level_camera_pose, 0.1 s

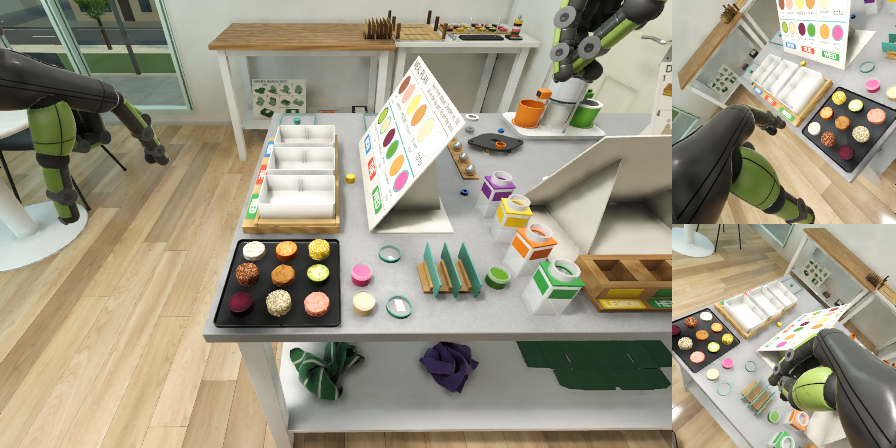R 205 86 298, -15 99 -6, -35 0 94, 0, tips 16 54 120, 25 50 124, 5 40 119, -10 40 62, -21 39 56. L -232 198 295, 1 100 0, -34 0 -94, 96, tips 15 10 124, 24 -104 125, 6 -104 125, -10 -40 66, -22 -39 59. Base. Head 0 41. Camera 1335, 0 66 75, 100 0 0
R551522325485599494465500594000t500500500i500500500m500500500r500500500l500500500 L442549324501600500466500406096t500500500i500500500m500500500r500500500l500500500 B500500500 E500500

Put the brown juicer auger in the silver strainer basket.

R554522324485599495465500594000t504523483i495486492m498494496r500500498l500500498 L444549323500600500466500406096 B498507502
